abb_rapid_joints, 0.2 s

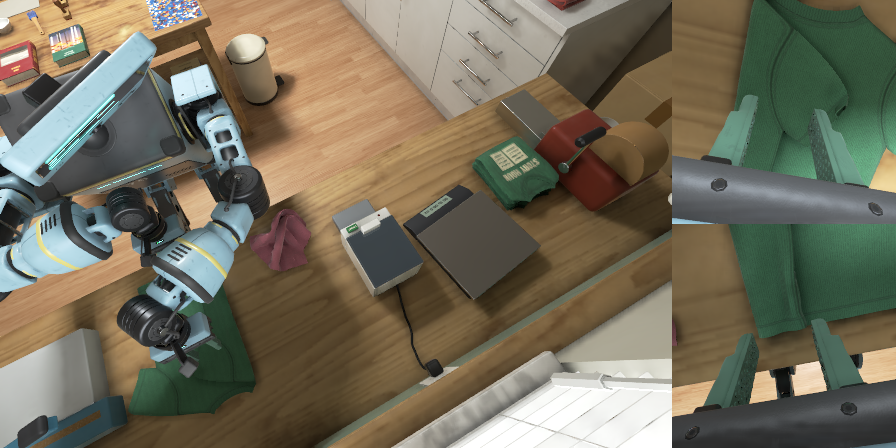R joints 142 6 -88 105 -81 90 -85, 410 53 110, 14 1 -99, 8 -100 0, 45. L joints 133 9 -85 61 84 -93 56, 666 57 114, 21 2 -98, 8 -100 0, 43. Torso joints 280. Base. Camera 840 363 874, -40 10 -91, 39 92 -7
T_ROB_R: MoveAbsJ [141.7,6.1,-88.1,105.5,-80.8,89.7,-85.3], vmax, fine, tool0;
T_ROB_R: g_MoveTo 45.2;
T_ROB_L: MoveAbsJ [133.1,9.2,-85.0,60.9,84.0,-92.8,56.0], vmax, fine, tool0;
T_ROB_L: g_MoveTo 43.2;
Set_torso [279.6];
Set_base [0.0,0.0,0.0];

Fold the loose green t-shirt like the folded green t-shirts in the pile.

T_ROB_R: MoveAbsJ [140.8,4.7,-88.9,103.1,-81.9,89.2,-86.3], vmax, fine, tool0;
T_ROB_R: g_MoveTo 37.2;
T_ROB_L: MoveAbsJ [132.1,10.2,-85.3,60.8,83.0,-91.7,54.9], vmax, fine, tool0;
T_ROB_L: g_MoveTo 37.2;
Set_base [-0.1,-0.2,0.0];
